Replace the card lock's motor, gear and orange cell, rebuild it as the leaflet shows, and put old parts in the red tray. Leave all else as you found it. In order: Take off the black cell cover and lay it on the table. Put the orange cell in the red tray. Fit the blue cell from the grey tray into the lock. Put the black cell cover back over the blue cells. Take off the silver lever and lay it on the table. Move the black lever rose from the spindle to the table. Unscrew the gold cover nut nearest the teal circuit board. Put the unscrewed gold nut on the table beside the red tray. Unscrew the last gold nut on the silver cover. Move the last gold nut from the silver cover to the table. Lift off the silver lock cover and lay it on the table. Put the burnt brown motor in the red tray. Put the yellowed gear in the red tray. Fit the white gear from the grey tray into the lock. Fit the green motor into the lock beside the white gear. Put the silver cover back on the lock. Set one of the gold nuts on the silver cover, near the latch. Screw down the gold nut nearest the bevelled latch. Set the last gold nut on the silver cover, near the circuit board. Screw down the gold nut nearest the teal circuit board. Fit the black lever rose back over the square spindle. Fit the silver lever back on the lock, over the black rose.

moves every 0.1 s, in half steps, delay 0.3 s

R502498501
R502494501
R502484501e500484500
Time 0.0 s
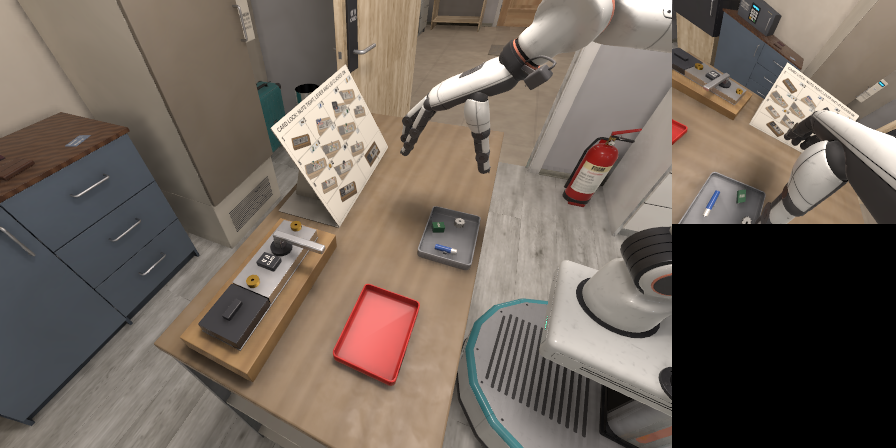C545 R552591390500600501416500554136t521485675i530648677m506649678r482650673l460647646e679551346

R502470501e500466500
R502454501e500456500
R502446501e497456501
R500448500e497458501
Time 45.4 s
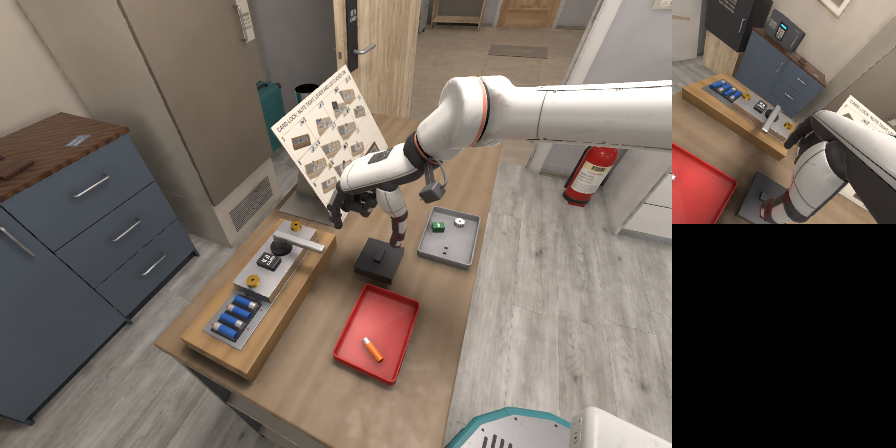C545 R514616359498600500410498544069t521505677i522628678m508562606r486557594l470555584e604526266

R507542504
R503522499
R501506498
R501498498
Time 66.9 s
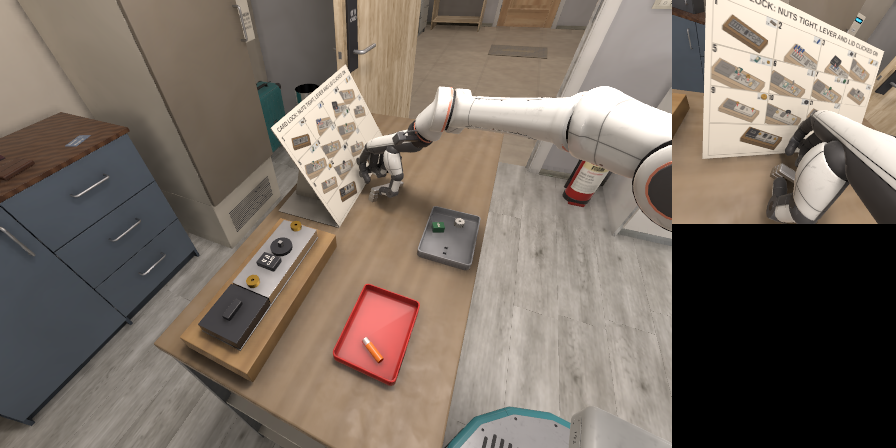C545 R518632418480597486444500583028t523532655i523601656m509562603r486558589l469556580e591548307

R439456432504498493500
R440460430504498493500
R438462429504500493500
R436466428504500493500
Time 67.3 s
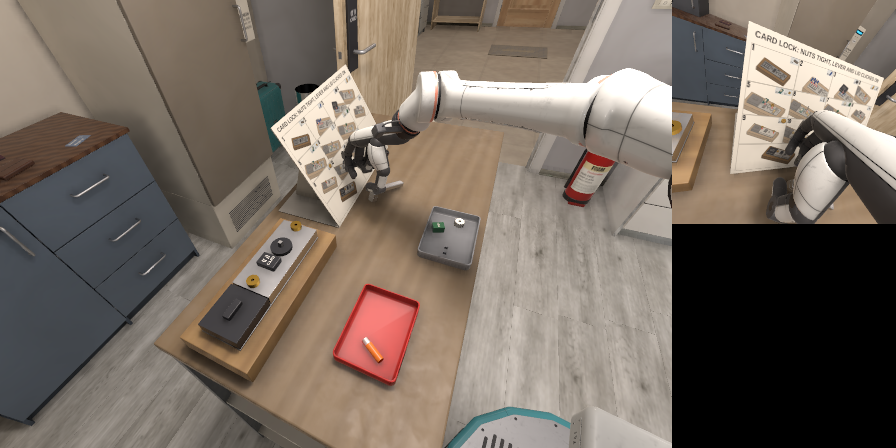C545 R505619404485598490444500583028t523532655i523601656m509562605r486557594l470556584e588541296

R435470430504498493500
R436474428506498494500
R436476428506500494500
R435484425503500495500
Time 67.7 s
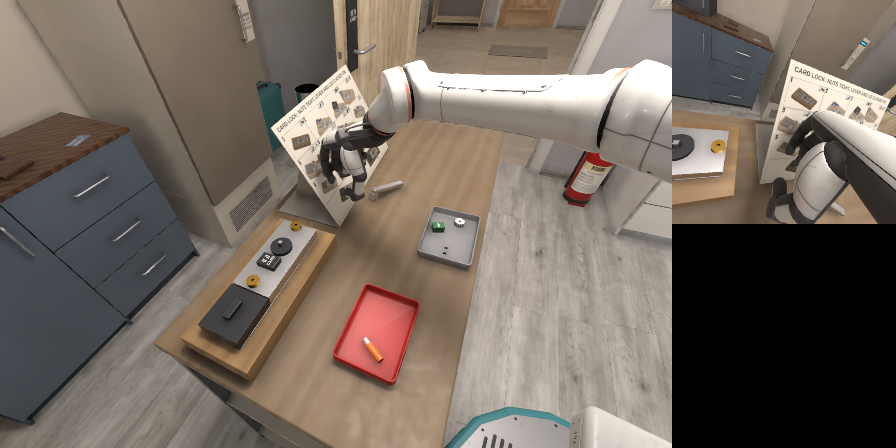C545 R493613391490599493445500583028t523532655i523601656m509562605r486557594l470556584e584538288

R436494428503498495500
R439504432504498493500
R447516438503500495500
R458530451502500496500
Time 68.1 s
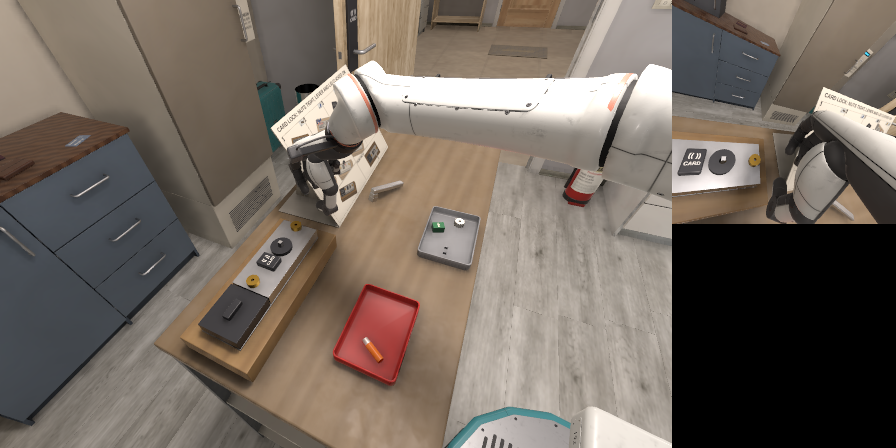C545 R476609373495600497444499583028t523532655i523601656m509562605r486557594l470556584e579537282

R472538467502500496500
R485538481502500496500
R494532490
R499518497
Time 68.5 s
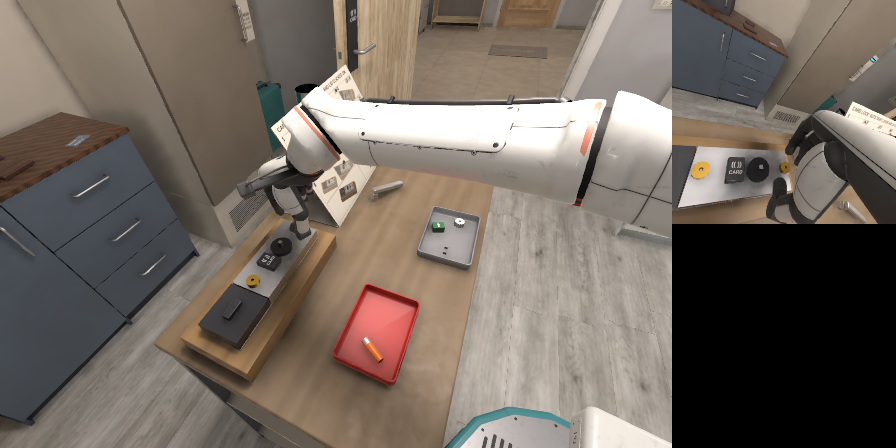C545 R467614364499600499444500583028t523532655i523601656m509562605r486557594l470556584e574539279

hold
R503498499
hold
R500500500
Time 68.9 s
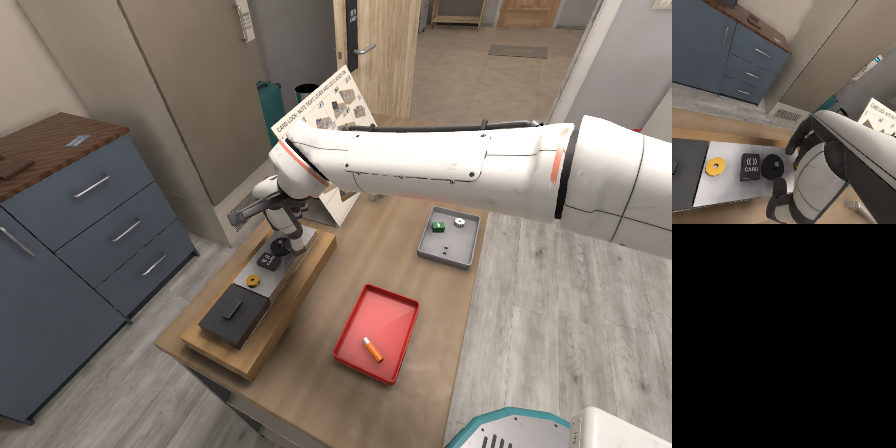C545 R466620362500600500444500583028t523532655i523601656m509562605r486557594l470556584e573540279

R495514497502498501500
R489528494
R491530495
R496522498500500500500
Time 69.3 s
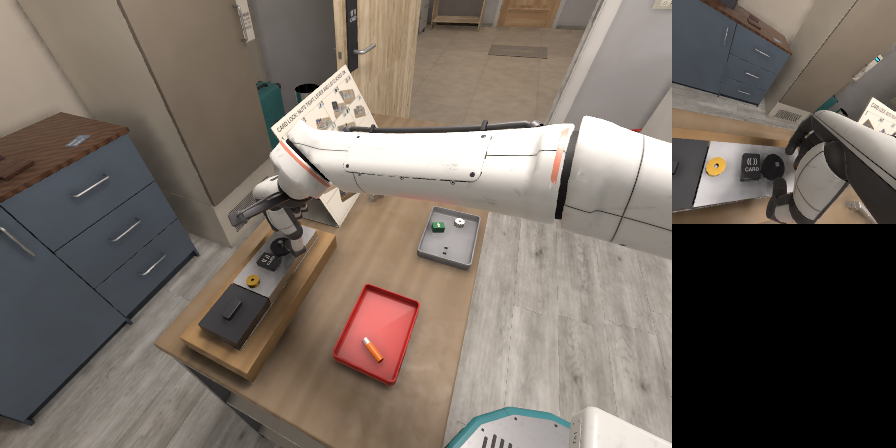C545 R465621362500600500444499583028t523532655i523601656m509562605r486557594l470556584e572540279

hold
R503502499
hold
hold
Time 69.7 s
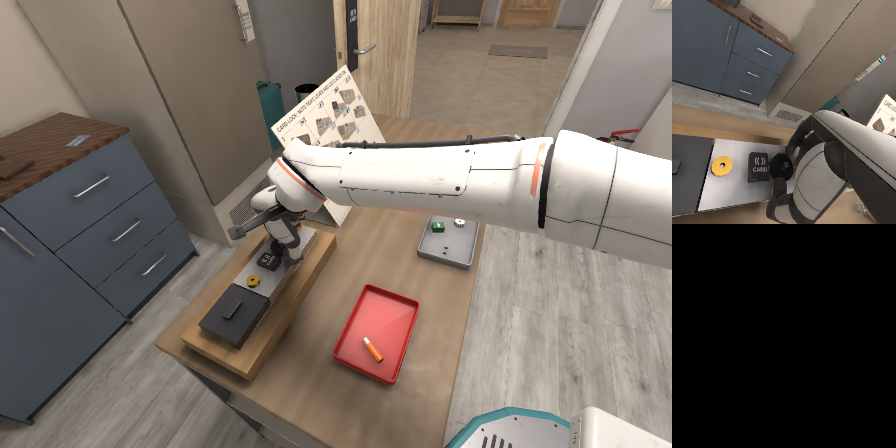C545 R464627361500600500444500583028t523532655i523601656m509562605r486557594l470556584e571541280

Rt501507500i501495500
hold
Ri500495500
Rt500500499i500499499
Rt499502498i500497498m500500498r500500498l500500498
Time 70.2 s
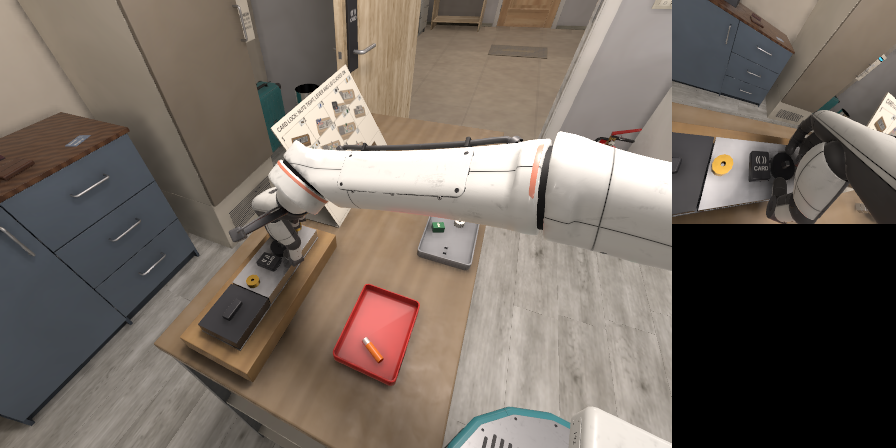C545 R464627361500600500444500583023t524536655i524598656m509562605r486557594l470556584e571541280

Rt500505498i501495498m500499495r500500496l501500496
Rr500500496
R501494498t501506499i501495499m500500495r500500496l501501496
R501488498i501494499m500500495r500500496l501501496
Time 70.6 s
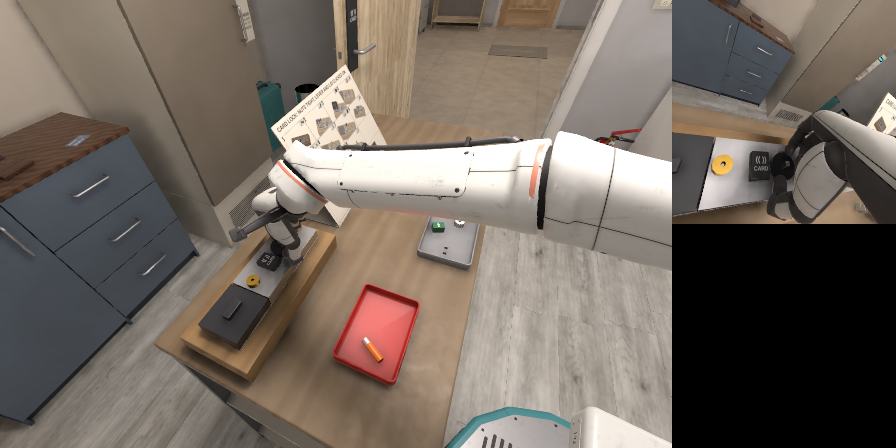C545 R464627361500600500444500583022t524536654i524598656m509562604r486557593l470556583e571541280

R503482499t500504499i500495499r500501496
R502472501t500505498m500500496r500501496l500501497
R502462501t500506498i501494498m500500496r500501496l500501497
R509460482500506500500
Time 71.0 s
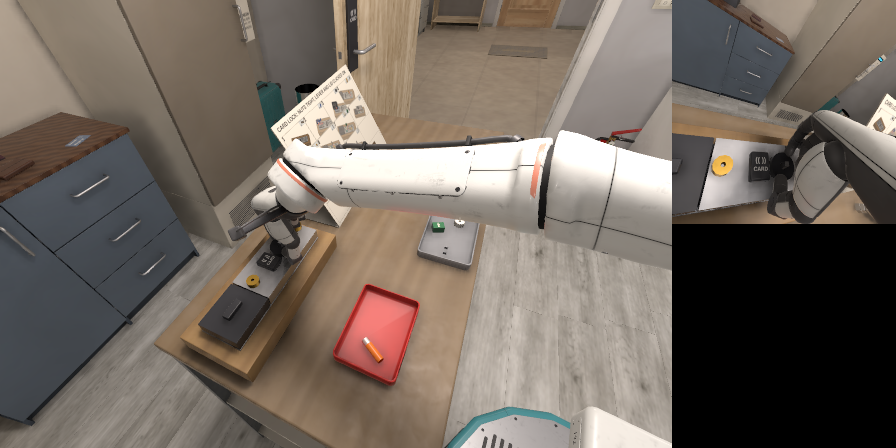C545 R464625361500600500444500583021t524537655i524597656m509561596r486557586l470557578e571541279

R523466451500516500500m500501496r500501497l500501497
R535480426500522500500
R541506413501526498500r499502498l500501498
R544528408501528498500m500502498r499502498l500501499
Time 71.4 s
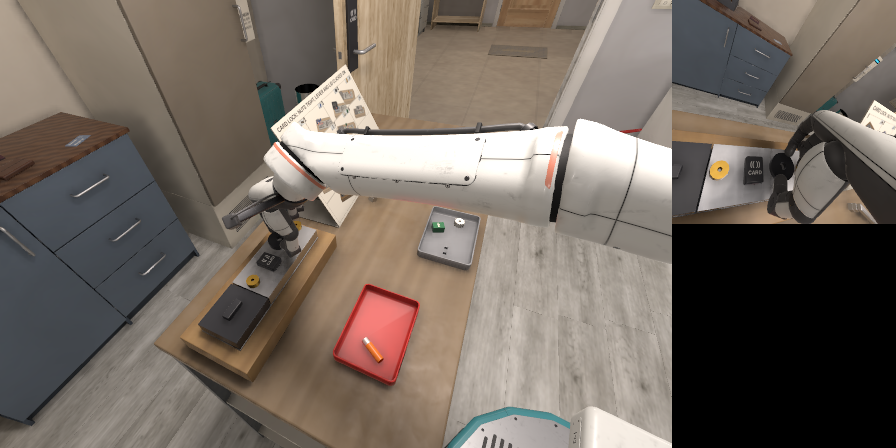C545 R466617357499600500448499586021t524537655i524596656m509562592r486558582l470558574e574537276

R544540408499528497500
R541548413499528497500
R539556419499528497500
R535562430499526497500
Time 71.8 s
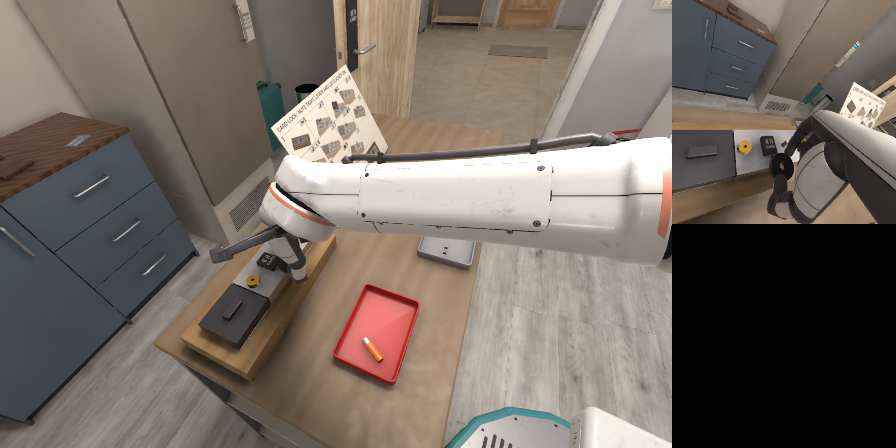C545 R474621337498600501467498594022t524537655i524596656m509564589r486560580l469559572e582531265

R528562447497522496500
R519558465497518496500
R510552481498514499500
R507544490498508499500
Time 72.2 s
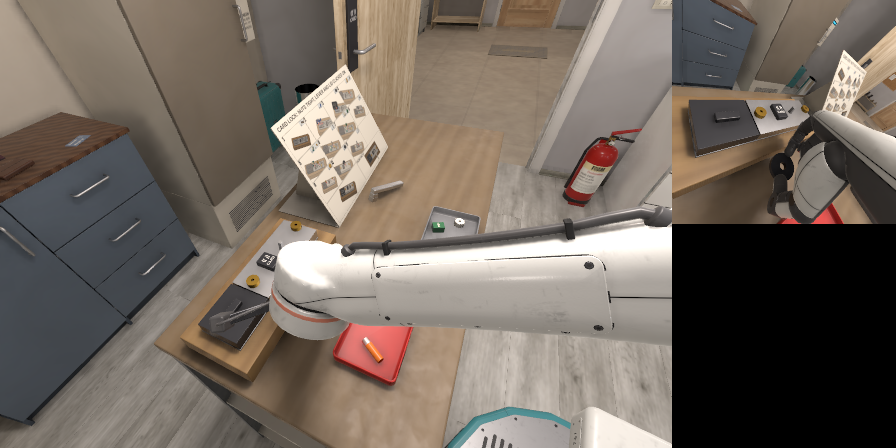C545 R480633324499600502484498599022t524537655i524596656m509564589r486560580l469560572e582530260

R504530497
R503516499
hold
hold
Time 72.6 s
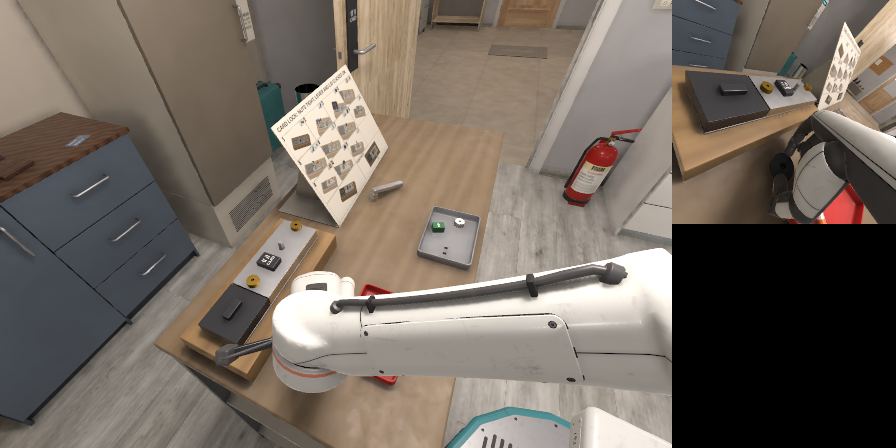C545 R482643320500600501492499600022t524537655i524596656m509564589r486560580l469560572e578532261

hold
Rt500503499i500497499
R503498499t499500500i500499500
Rt500499500i500501500
Rt500498500i500502500
Rt500497500i500503500
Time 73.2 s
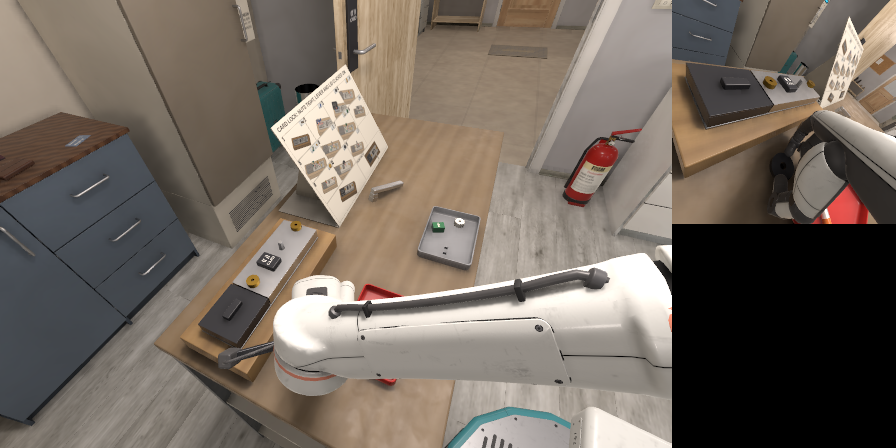C545 R482645320500600500492500600022t524537654i524597656m509564589r486560580l469560572e578532261

R502492501t500497500i500503500
R502480501500498500500t500497500i500503500m500498506r500500504l501498504
R499466502500494500500m500497510r500498505l500498504
R493452510500482500500m500498512r501496506l501497508
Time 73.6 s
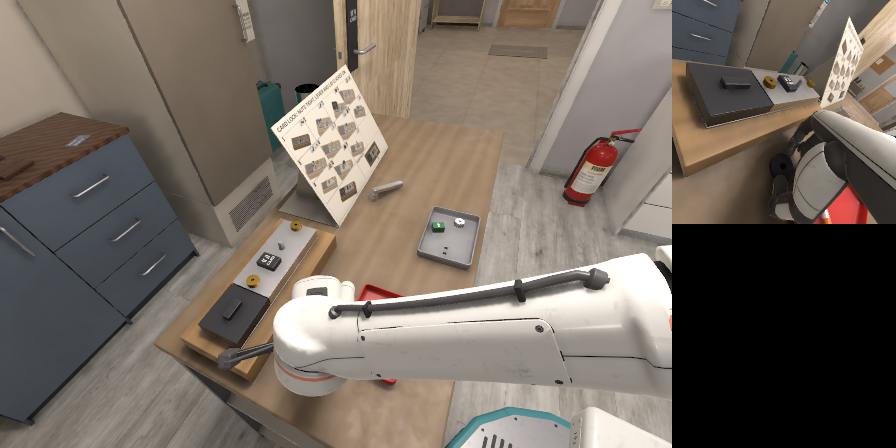C545 R482644320500600501492499600027t523534654i524600656m509564589r486560580l469560572e578532261

R483442518500472500500t500499500m500500509r500498507l500499505
R475440525500466500500m500500506r500499506l501500504
R470442527500466500500m500500504r500501505l501500502
R468446531499466502500r500500503l501500502
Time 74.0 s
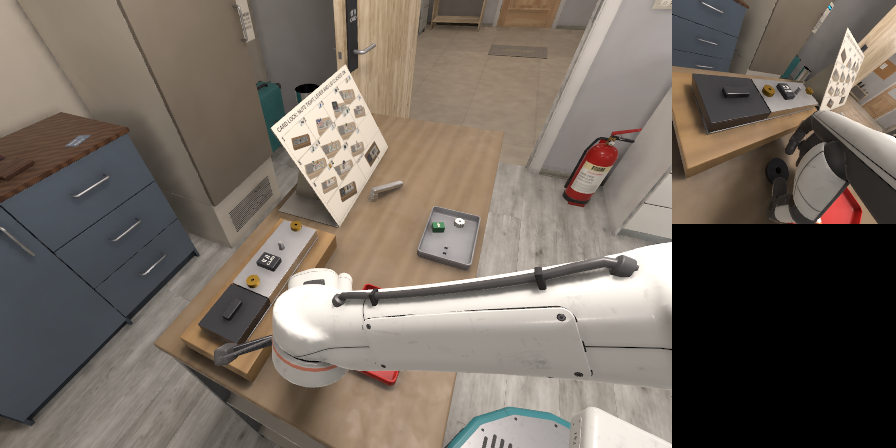C545 R480635322500600501479499598028t523532654i524602656m509562601r486557587l469556580e582530261

R465448531499464502500r500500503l500500502
R463452535501466503500l500500502
R462454537501466503500l500499502
R459458539499466502500
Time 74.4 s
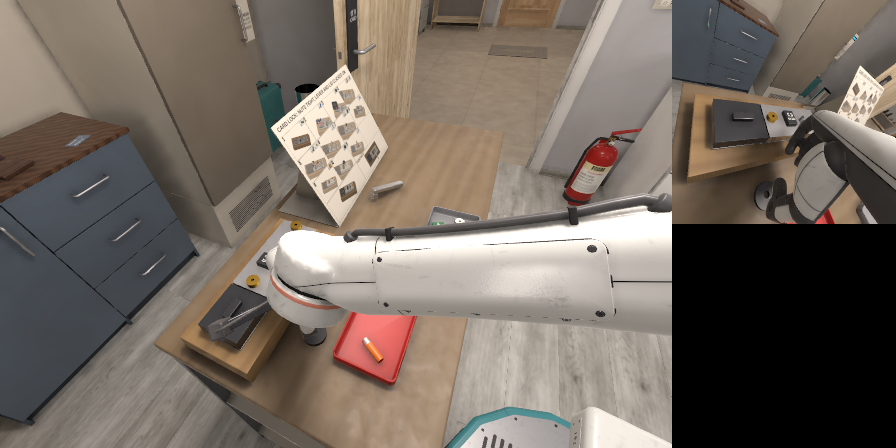C545 R473625327501600500457500590028t523532654i524602656m509562605r486557592l470556582e584530263

R459468539499466502500l501499501
R459484539500468504500
R463500535500470504500
R476518524499476502500
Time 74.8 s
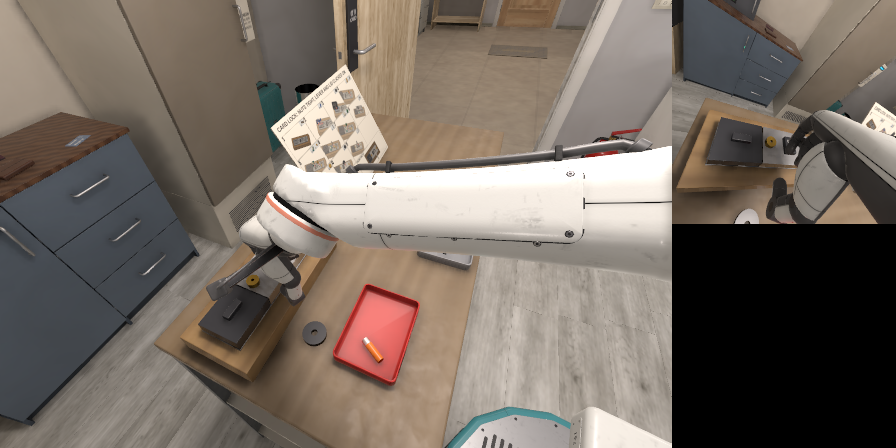C545 R464616335502600501435501576028t523532654i524602656m509562605r486557594l469556584e579533268

R490528511499482502500
R498522504500490504500
hold
hold
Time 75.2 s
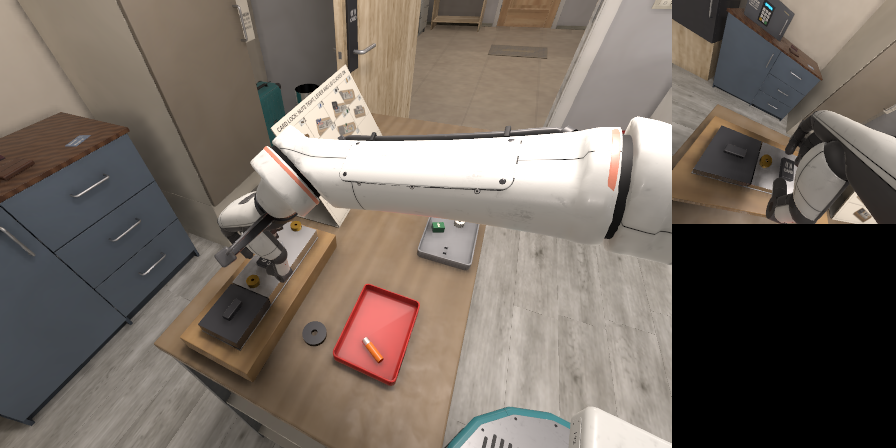C545 R457617342502600501420501561028t523532654i524602656m509562605r486557594l470555585e574537274

hold
hold
hold
R503514499t501507500i500495500
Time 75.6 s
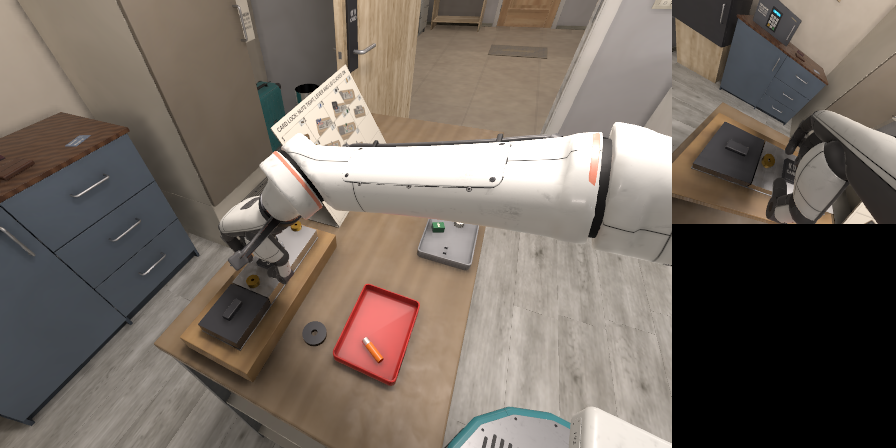C545 R457619342500600501419499558028t523532654i524602656m509562605r486557594l470555585e575537274

R503528499498500499500
R503532499i500495500
R504524497t500503500i501495500
R513512489i501495500
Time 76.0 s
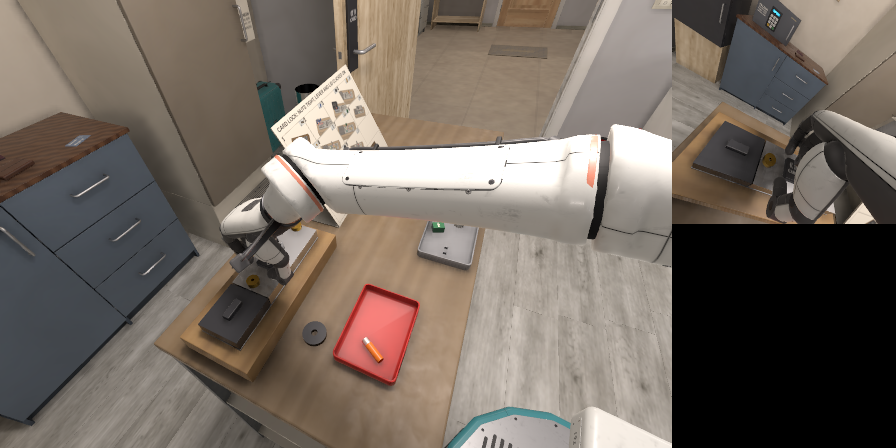C545 R457622342500600500419500558022t524537655i524598656m509562605r486557594l470555585e574537274

R517502482t500502500
R493498478t500498500i500499500
R465498477t500500499i500497499m500500498r500500498l500500499
R468500458t500503499i501494498m500499495r500500496l501500496
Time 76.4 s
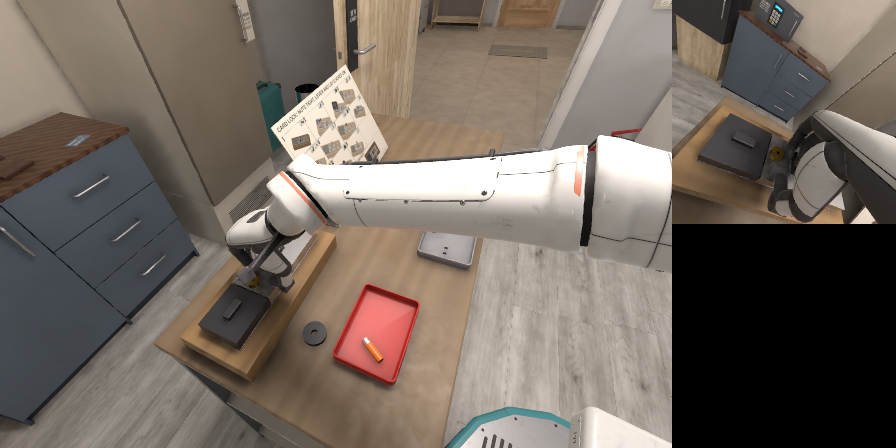C545 R459626340500600500419500558016t524540655i524594657m509562605r486557594l470555585e575536273

R484502449t500505499i501492497r500500496
R468500483m500500495r500500496l501501496
R448502527m500500495r500500496l501501496
R479500539500500500500t500498501i499503501m500502505r500500503l500500503
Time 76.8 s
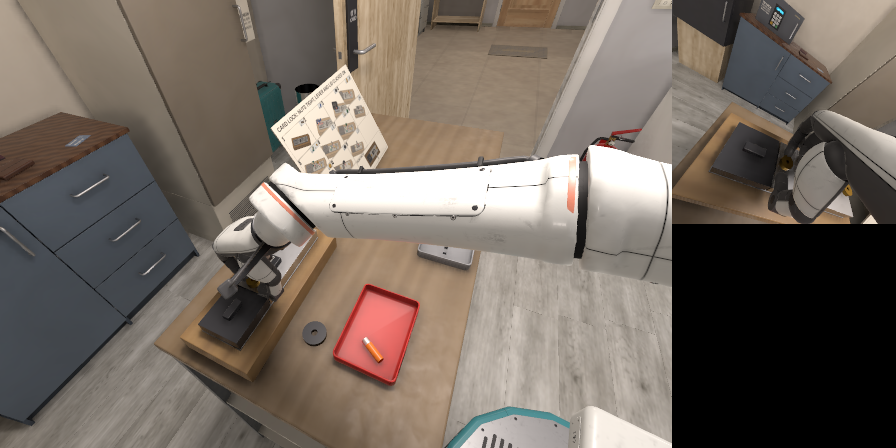C545 R453625333500600500419500559015t524542654i524596658m509561601r486557590l470555581e573537272

R530500529m499502506r499501505l499500504
R535496541t498497502
R520500551t495499501m500500503r500500502l500500502
R536502517t495503499m500499502r500500501
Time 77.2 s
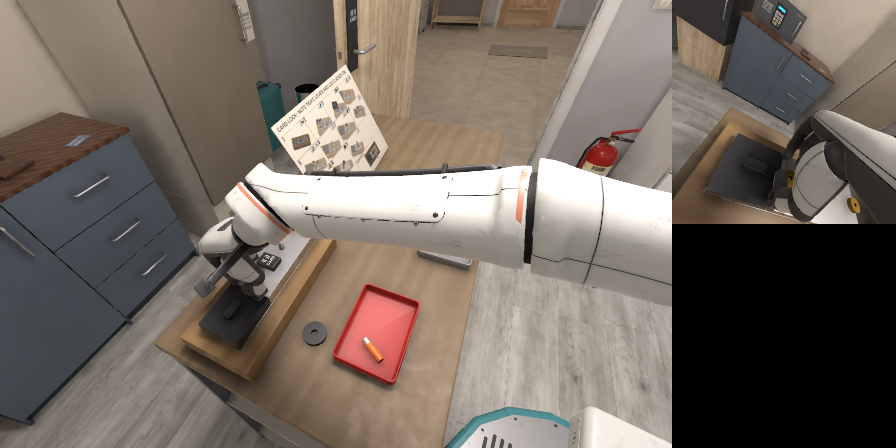C545 R449626338501600500419501558013t529542654i525591656m509562603r486557591l470556582e568541275

R558500472t498506499
R526494459t500502499
R478496468
R470502459t501500500
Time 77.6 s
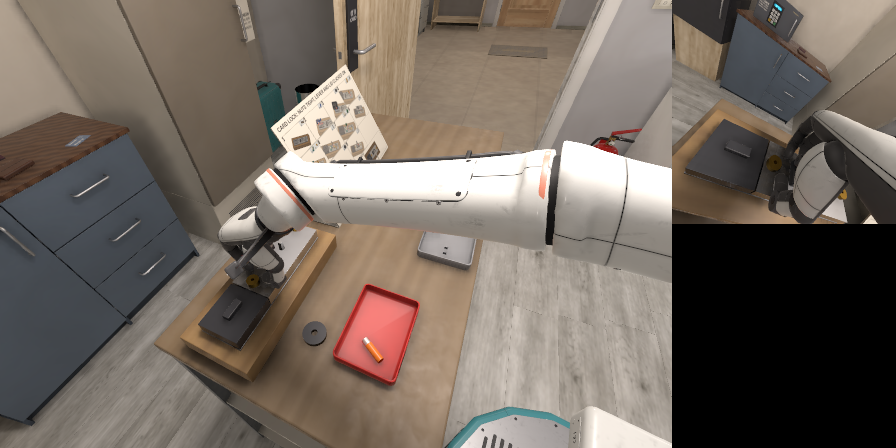C545 R457626341500600500419500559015t523541655i524592656m509562605r486557594l469556584e574537274

R484502449i501496499
R468500483i501494499
R447500531i501492498
R479502541i500498500
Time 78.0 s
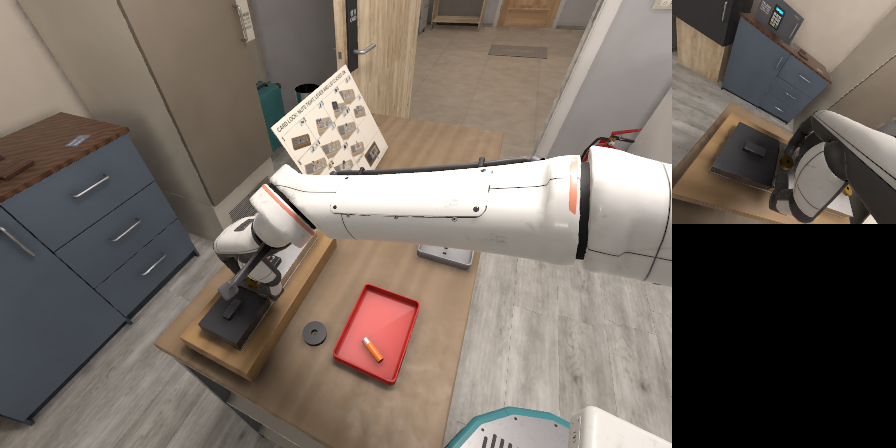C545 R453626333500600500419500559016t524542655i524597658m509562605r486557594l469556584e573537272

R528500528i500501500
R534492538
R519496551
R536500517
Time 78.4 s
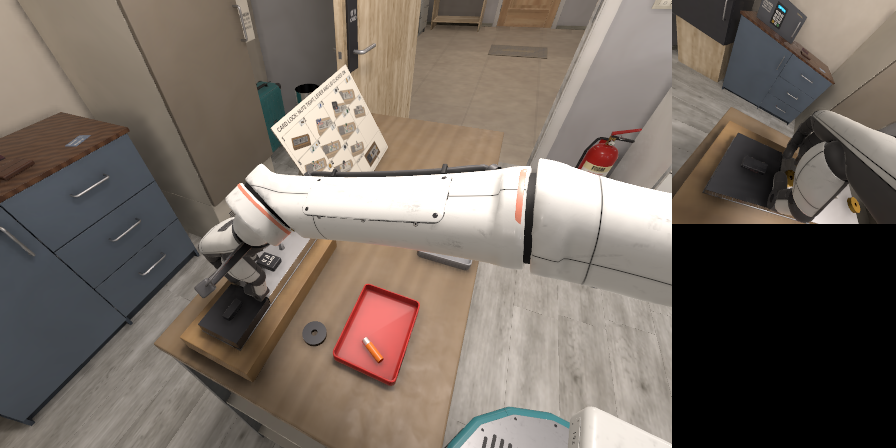C545 R450626339501600500419500559016t526539656i525592657m509562605r486557594l469556584e568541275

R557498474t499506498
R526494459t500502499
R477498470
R468502458
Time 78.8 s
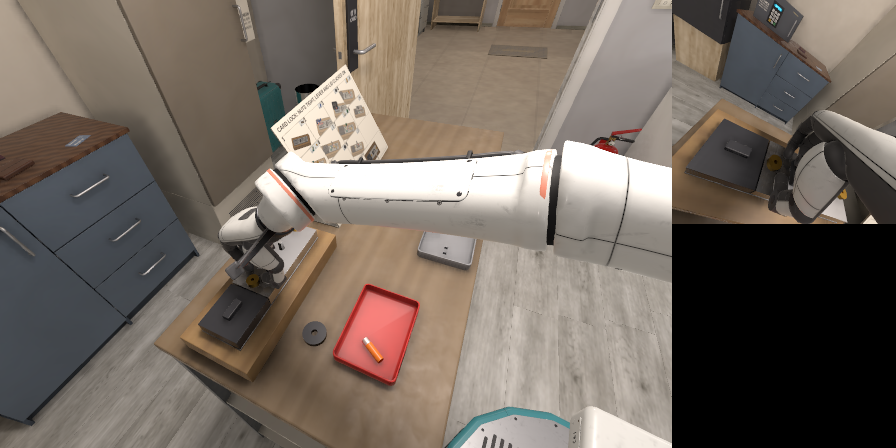C545 R457626341500600500419500559014t524541655i525592656m509562605r486557594l469556584e574537274

R484500449t501499501i501496499
R468498483i501494498
R446500530t500499500i500494498
R479502539i500499500
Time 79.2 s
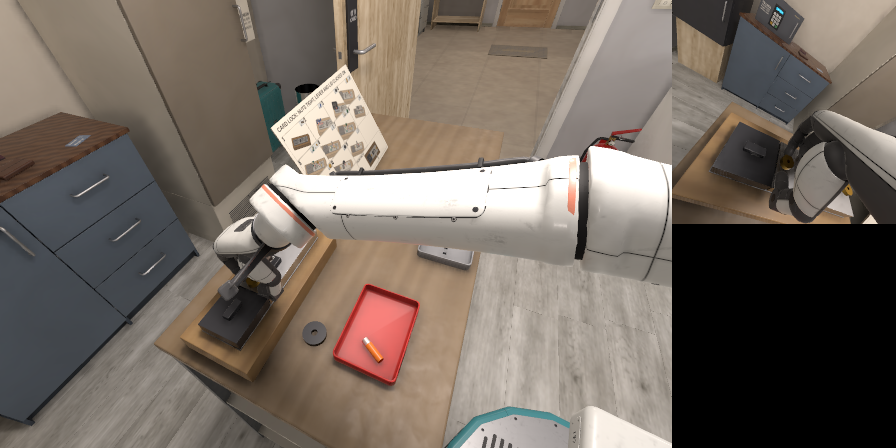C545 R452626332500600500419500559015t524542655i525594657m509562605r486557594l469556584e573537272

R530500529
R536492539
R519496551
R535500516t498504499
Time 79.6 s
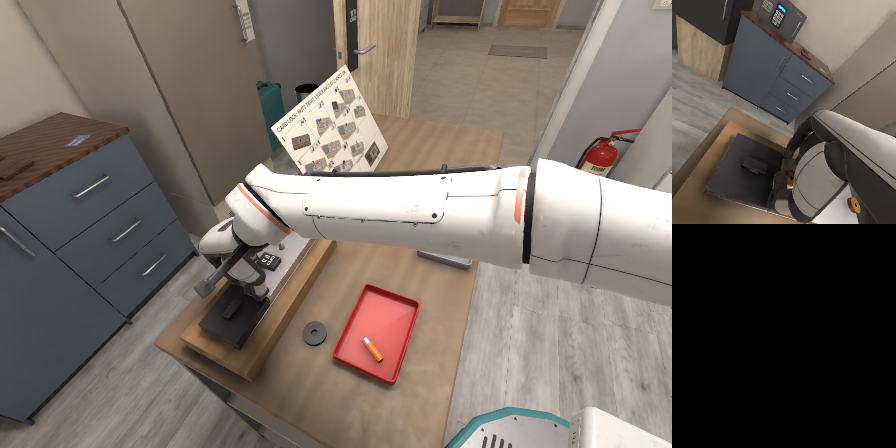C545 R450626339501600500419500559016t526539655i525592657m509562605r486557594l469556584e568541275

R558500472t499506499
R526494459t500502500
R477496470
R468502458
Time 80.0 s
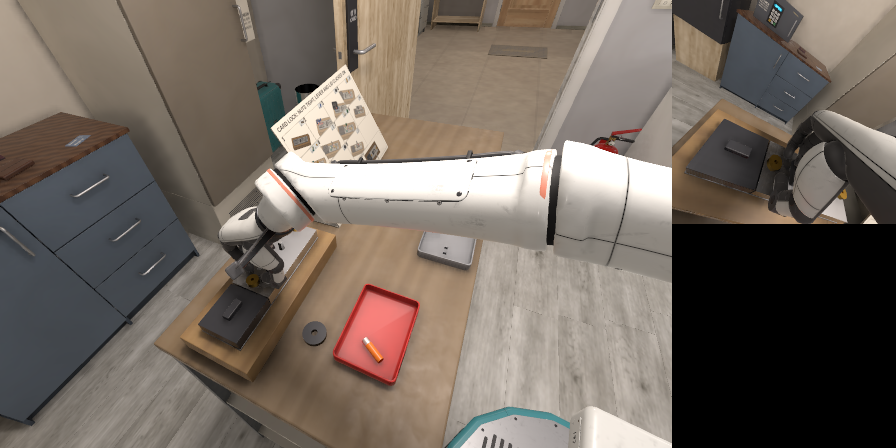C545 R457626341500600500419500559014t524541655i525592657m509562605r486557594l469556584e574537274

R482500448i501496498
R468498483i501494498
R446500530i500494498
R479502541i500499500
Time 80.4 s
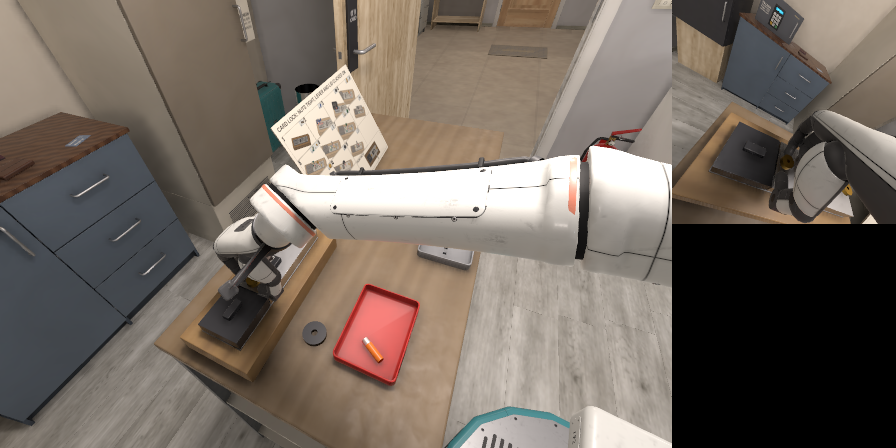C545 R452626332500600500419500559014t524542655i525593657m509562605r486557594l469556584e573537272

R527500530
R536492539t499500500i500501500
R520496551t497501499
R536500517t497504498
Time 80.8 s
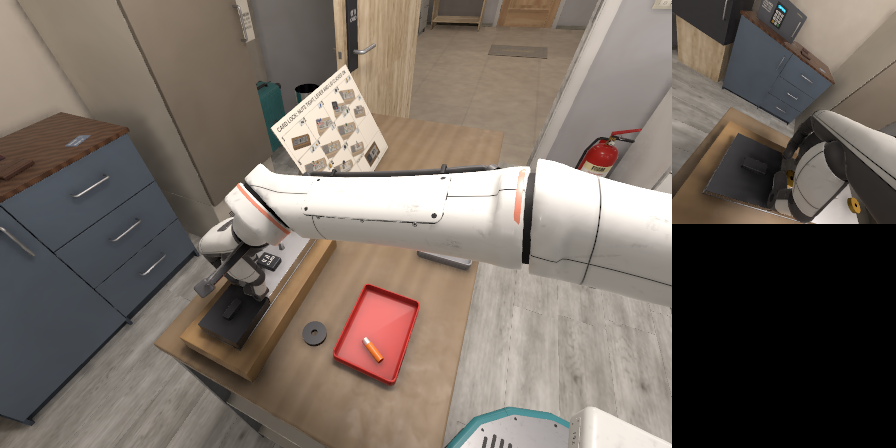C545 R450626339501600500419500559016t527539656i525591656m509562605r486557594l469556584e568541275

R558498472t499506498
R527494458
R477496470t501500500
R467502460
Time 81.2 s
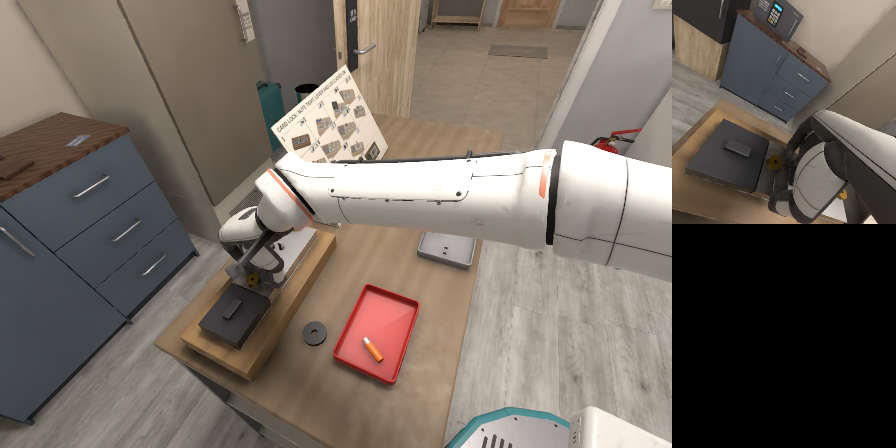C545 R458626340499600500419499559015t524542654i524593657m509562605r486557594l469556584e574537274

R489500444i501495499
R504498459
Ri501493498
R503500499i500498499
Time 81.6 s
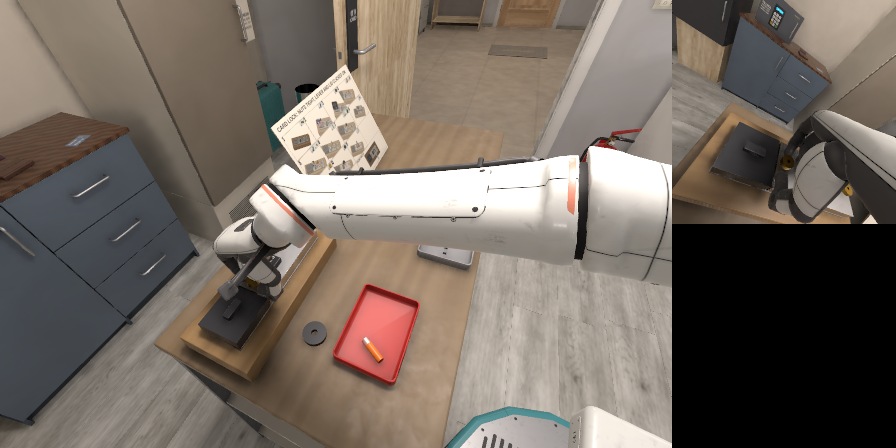C545 R453626331500600500419500559015t525541654i524594657m509562605r486557594l469556584e573537271

Ri499500500
hold
Ri500501500
R484498514
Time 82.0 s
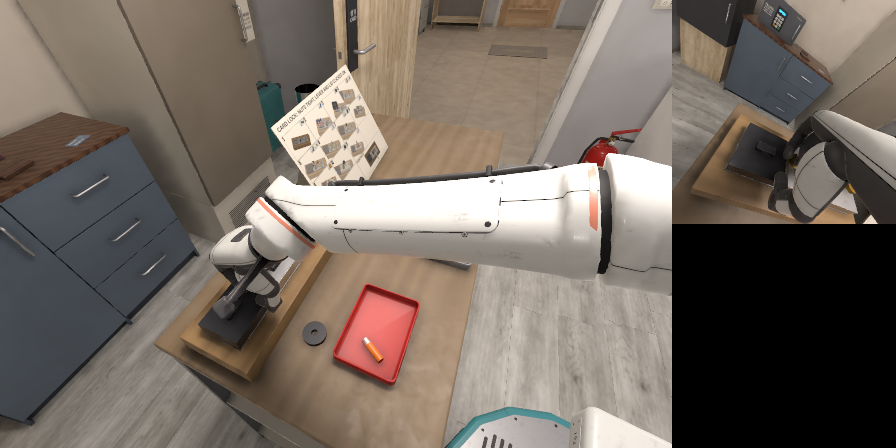C545 R454626331500600500419500559014t525541654i524591656m509562605r486557594l469556584e574536271

R448498538
R456498545
R511500531
R538494531
R523494551t498501500
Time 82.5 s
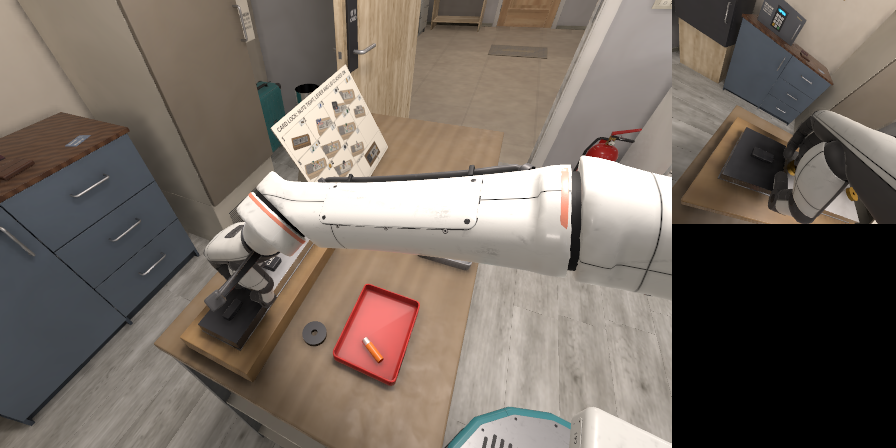C545 R447626336501600500419500558014t525541654i525592656m509562605r486557594l469556584e566542275

R524498535t497503499
R552498491t498507498
R547494459
R501494464t500501500
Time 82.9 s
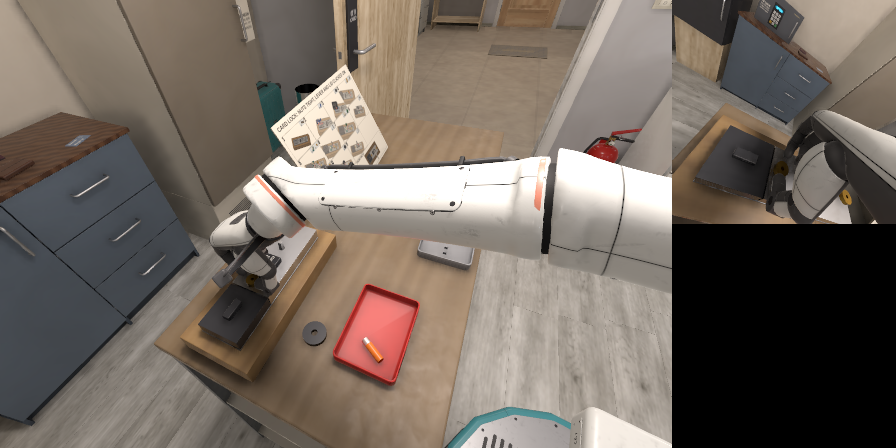C545 R452626344500600500419500558019t525536656i525592656m509562605r486557594l469556584e569541277

R469500468t501500501i500499500
R478502448
R479500462t500499500i501495498
R452500509i501493498
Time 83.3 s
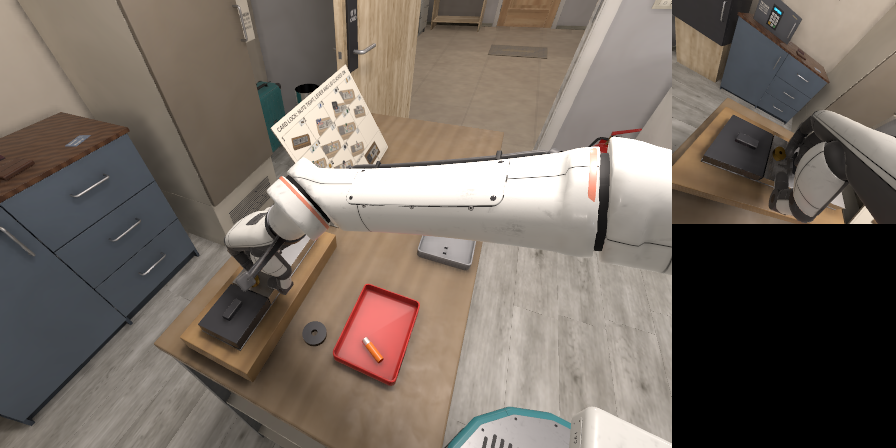C545 R454626338500600500419500559015t524542654i524596658m509562605r486557594l469556584e573537273

R459500539
R507502533i500499500
R536494530i500501500
R526494550
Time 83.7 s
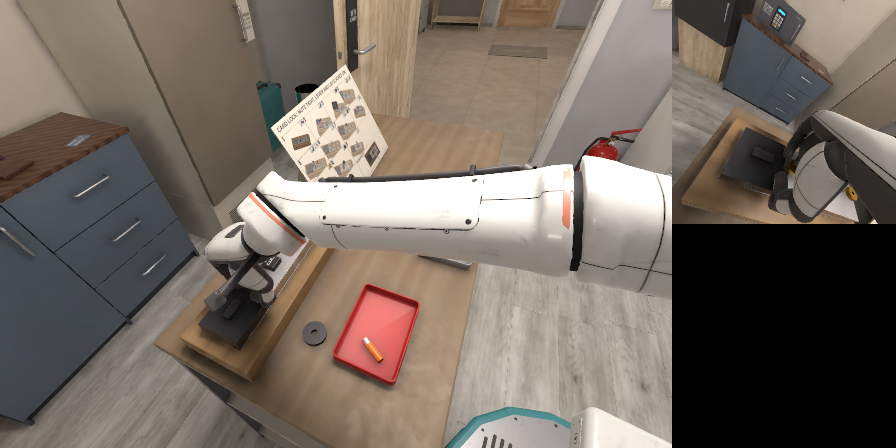C545 R447626336500600501419500559014t524541654i525591656m509562605r486557594l469556584e567542275

R525498538t498503499
R551500493t498506498
R547496459
R498494465t500501500
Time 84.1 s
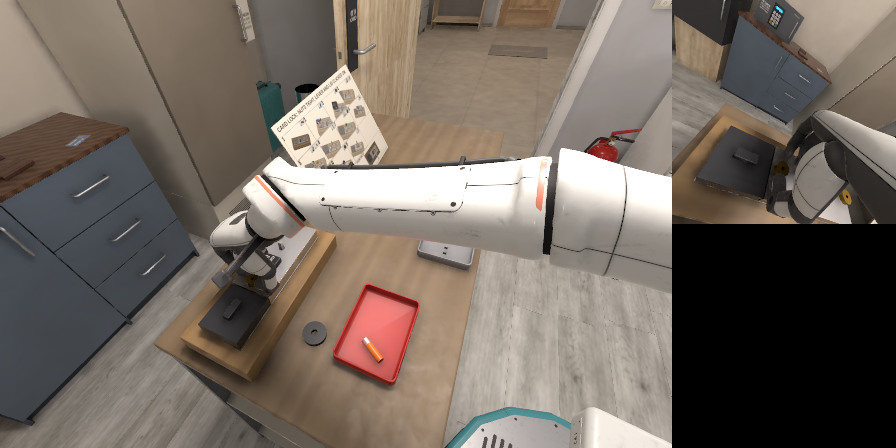C545 R452626343500600500419500559019t524537656i525592656m509562605r486557594l469556584e570541277

R469500468t501500501
R478502448i501496499
R478500461
R451500511t500499500i501492498
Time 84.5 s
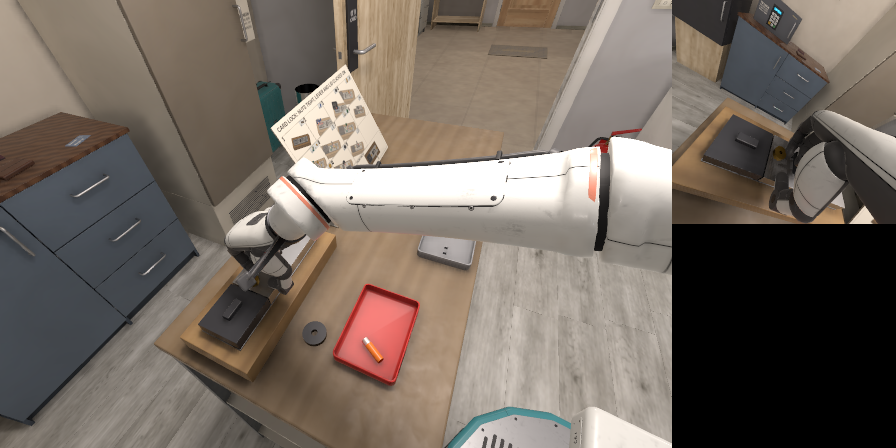C545 R456626339499600500419499559015t523542654i524595657m509562605r486557594l469556584e573537273

R458500541i500497499
R510502532i499500500
R536494530
R524494549t498501499i500501500
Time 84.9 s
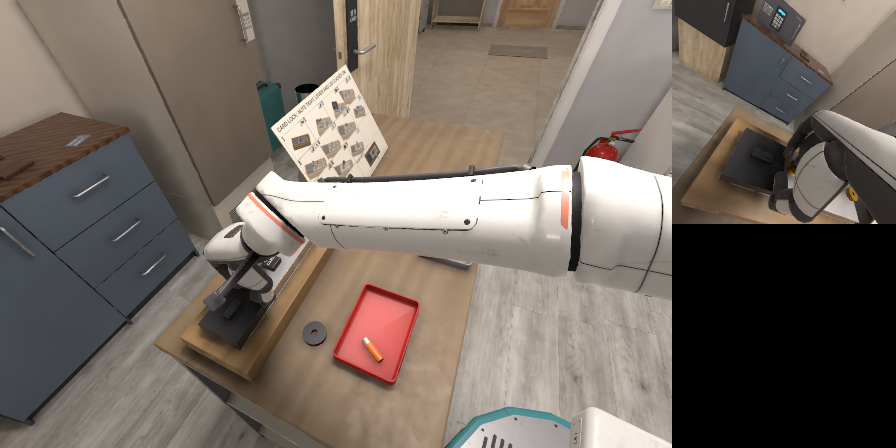C545 R447626337501600500419501559014t524541655i525591656m509562605r486557594l469556584e566542275

R524498535t498503499
R552500491t498507498
R547496462
R498496465t500501500
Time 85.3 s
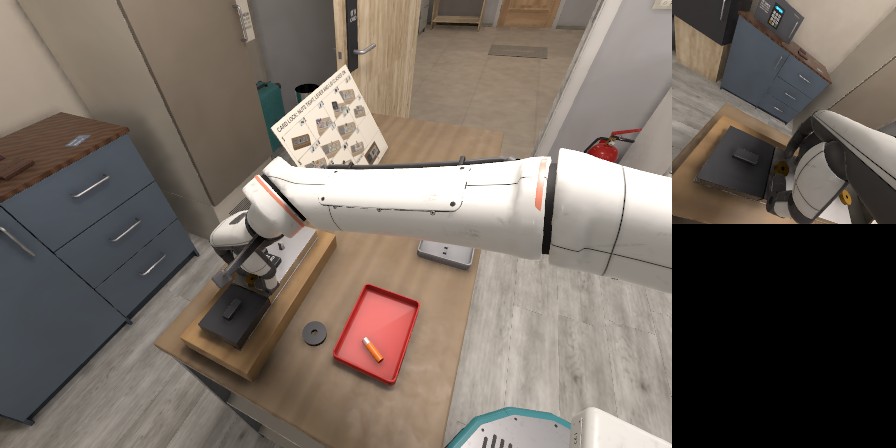C545 R451626343500600500419500559019t524536656i525592656m509562605r486557594l469556584e569541277

R470500466t501499500
R478502448
R478500464i501494498
R452500509i501492498
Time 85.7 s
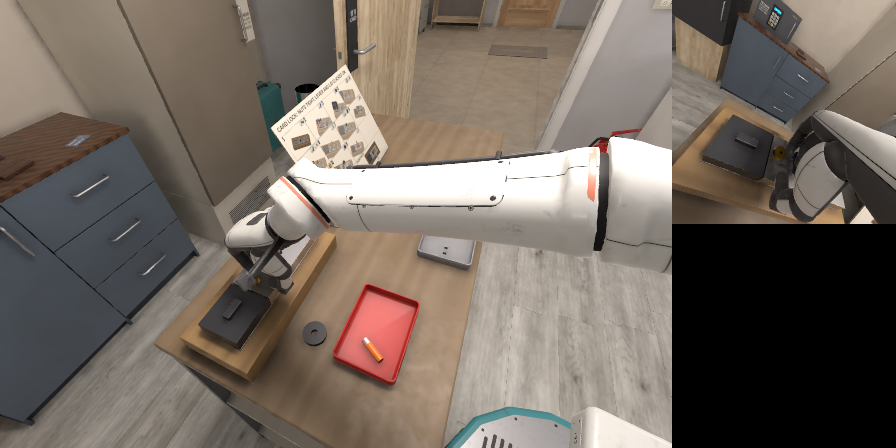C545 R456626339499600500419499559015t524542654i524596657m509562605r486557594l469556584e573537273

R457498538i500497499
R507502533i500500501
R538496531
R526494550i500501500
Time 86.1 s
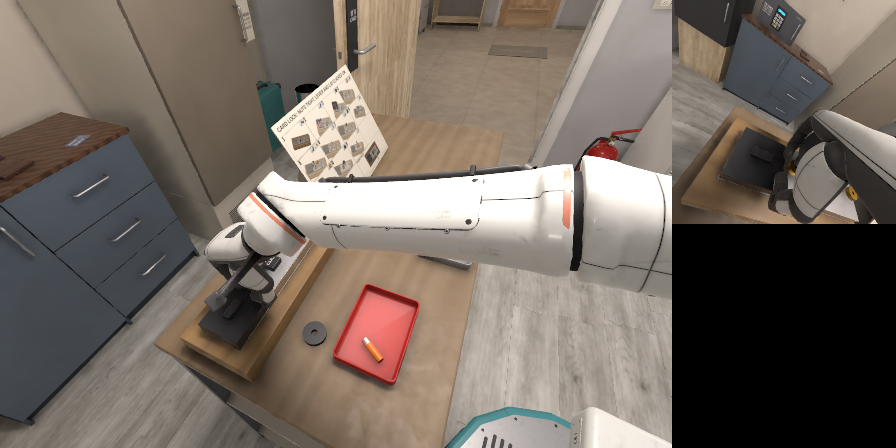C545 R447626336500600500419500559014t524541654i525591656m509562605r486557594l469556584e567542275

R522500535t499503500
R551502489t499503500
R544496460t500501500
R498494465
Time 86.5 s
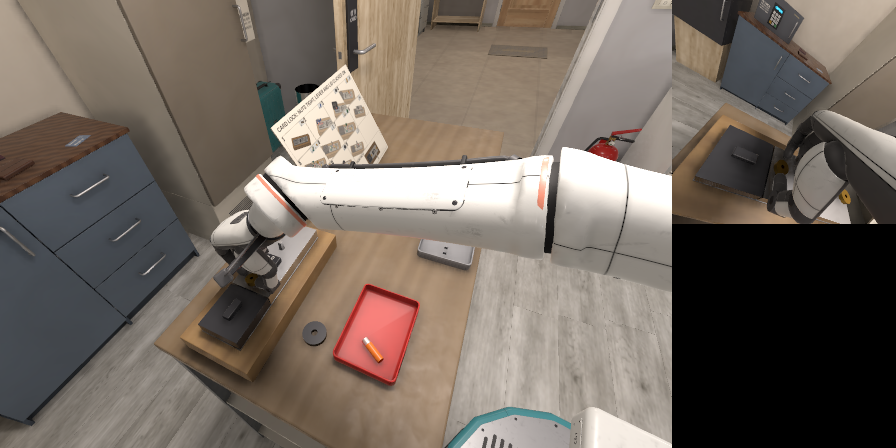C545 R452626344500600500419500559016t524540655i525592657m509562605r486557594l469556584e569541277

R469500468
R479504450
R489500456i500495499
R480498487i500494499
